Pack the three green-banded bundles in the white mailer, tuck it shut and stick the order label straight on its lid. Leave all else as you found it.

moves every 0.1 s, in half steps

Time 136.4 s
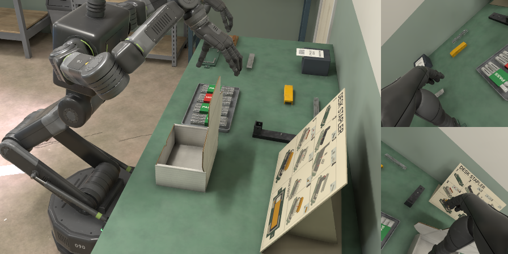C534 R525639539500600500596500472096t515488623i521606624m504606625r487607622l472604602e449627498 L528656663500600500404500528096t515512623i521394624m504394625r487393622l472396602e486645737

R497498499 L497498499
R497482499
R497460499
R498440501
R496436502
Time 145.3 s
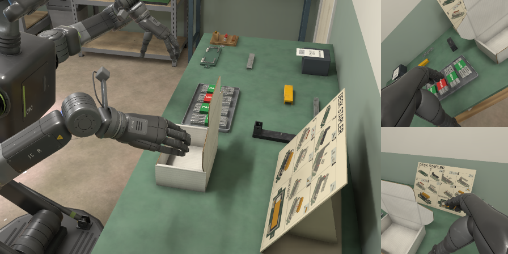C534 R486647455523579558597487480096t515488623i521606624m504606625r487607622l472604602e385647407 L477656592500600500402500522096t515512623i521394624m504394625r487393622l472396602e433645662

R481540497512502523500
R488526497507502516500
R495512498503500507500
hold
R504502498
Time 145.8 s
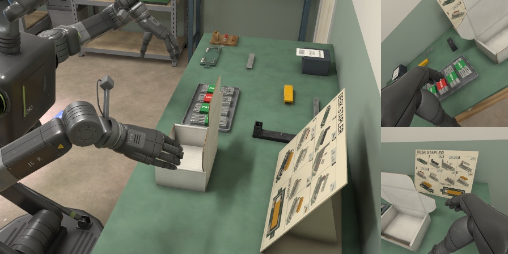C534 R483652456514577563598500478096t515488623i521606624m504606625r487607622l472604602e384648407 L477656592500600500402500522096t515512623i521394624m504394625r487393622l472396602e433645662

hold
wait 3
R503504497
R505504496
R505504496
hold
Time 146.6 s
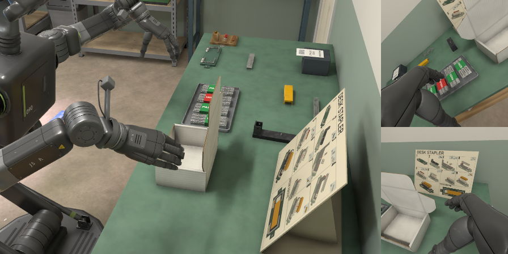C534 R483653456514577562598500478096t515488623i521606624m504606625r487607622l472604602e384648407 L477656592500600500402500522096t515512623i521394624m504394625r487393622l472396602e433645662

hold
R503502497 L522510495500484500500t500497501i500503501m500503500r500503500l500502501
L541522493499468498500t500492501i500508501m500509500r500509500l500506503
L551530493497460499500t500488501i500511501m500512500r500512500l500508504
L551528493497460499500t500488500i500512500m500512500r500512500
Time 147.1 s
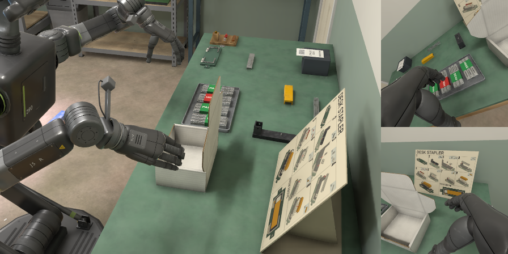C534 R484653456514577562598500478096t515488623i521606624m504606625r487607622l472604602e384648407 L483659591501600499400501504087t515504625i521403626m504402625r488402622l472401605e437646659

R501502497 L550528495497460499500t500489500i500511500m500512500r500512500l500505502
L550528493498460496500t500489500i500511500m500511500r500511500l501507503
L550528493498460496500t500491500i500504500m500503500r500506500l501509503
L551528493499460498500t500498500m500501500r500501500l500508502
L551530493497460499500t500497500i500501500m500501500r500502500e524498474
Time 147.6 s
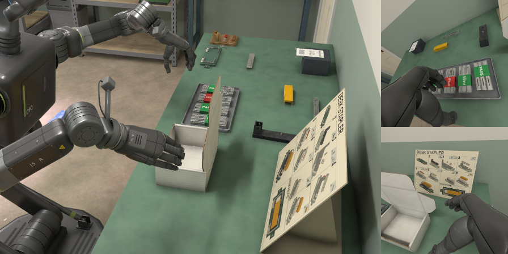C534 R484653456514577562598500478096t515488623i521606624m504606625r487607622l472604602e384648407 L496666590503600497405502469061t515490624i521415626m504414625r488415622l473413609e446649651

L550528493499460498500t500487499i500508499m500505499e522488475
L550526493498460496500t500499500i500502500m500502500r500502500e518476477
L549528492499460498500t500496500i500503500m500503500e521482473
L551528493497460499500t500507500i500498500m500500501e520478471
L550530493497460499500t500504500i500499500e522480466
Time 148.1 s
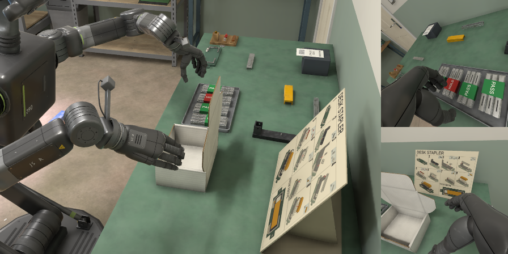C534 R484653456514577562598500478096t515488623i521606624m504606625r487607622l472604602e384648407 L507673589505600497419502441052t515485624i521419625m504417625r488416622l472414609e453644642

L550528493498460496500e521474464
L547530492498460496500e521474463
L545530493497460499500e522482460
L541532495497460499500e521486458
L537538495499460498500e521500458
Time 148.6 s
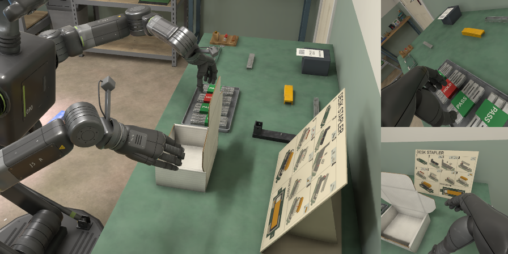C534 R484653456514577562598500478096t515488623i521606624m504606625r487607622l472604602e384648407 L520681588507600497449501414057t515489624i521417625m504417626r488416622l472414609e459639631

L530540493498460496500e518502461
L520546496497460499500e515504465
L514546496497462499500e511502471
L507530497499476498500e506502484
Le501500497
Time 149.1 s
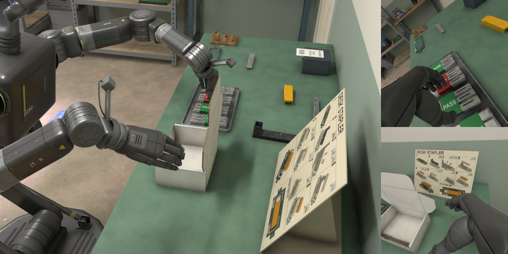C534 R484653456514577562598500478096t515488623i521606624m504606625r487607622l472604602e384648407 L525691587510599497477500403057t515489624i521417625m504417626r488417622l472414609e463640621

hold
L499500498
hold
L502516499
L500538500
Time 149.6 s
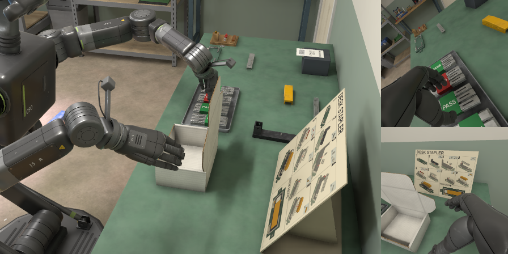C534 R484653456514577562598500478096t515488623i521606624m504606625r487607622l472604602e384648407 L525692588510599498478500402057t515489624i521417625m504417626r488416622l472414609e463640621

L500550500501500502500
L501544497
L501530497
L501524497
L501520497
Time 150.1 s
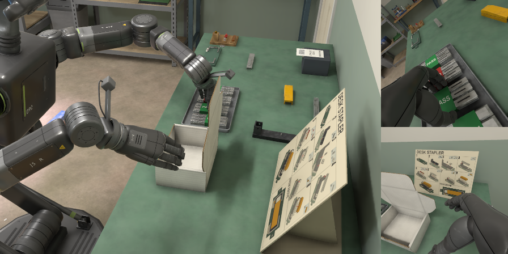C534 R484653456514577562598500478096t515488623i521606624m504606625r487607622l472604602e384648407 L524702588510600498478500402057t515489624i521417625m504417626r488416622l472414609e463645621

L501520497
L501518497
Lm500498500
hold
Lt500501500
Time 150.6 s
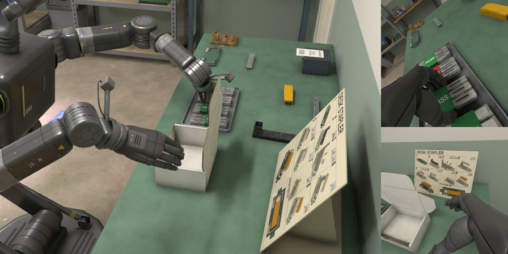C534 R483653455514577562598500478096t515488623i521606624m504606625r487607622l472604602e384648407 L524704587510599499478501402056t515489624i521417625m504418625r488416622l472414609e464646621

L503510501
Lt500497500i500503500m500501500r500503500l500503500
Lt500495500i500505500m500504500r500505500l500505500
Li500505500r500505500
Lt500499500i500501500m500499501r500505500l500505500
Lt501488499i500505499m500501500r500501500
Lt501476497i500510499m500504500r500502500
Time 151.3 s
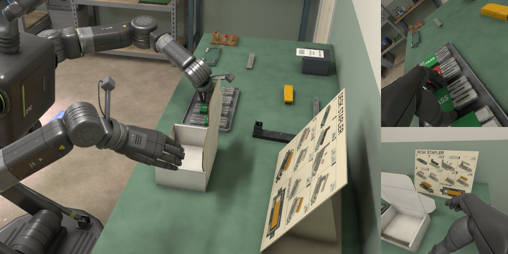C534 R484653456514577562598500478096t515488623i521606624m504606625r487607622l472604602e384648407 L524704588510599499478502402054t515489624i521420625m504420625r488421622l472421609e464646621

L502506499t502469494i500514498m500506499r500503499
L502480499m500507499
L502452499496504502500t501471493i499517497m500509499l500502500e492470517
L500430496497518499500
L496426491497532499500
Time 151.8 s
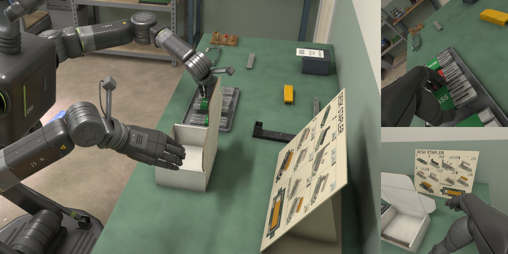C534 R484653456514577562598500478096t515488623i521606624m504606625r487607622l472604602e384648407 L525698588509600498476500403050t516485625i521420625m504420625r487420621l472423609e463641623

L495434483500540500500
L491448475500540500500
L486460463500540500500
L483468455500538500500
L478476446500538500500e492480508
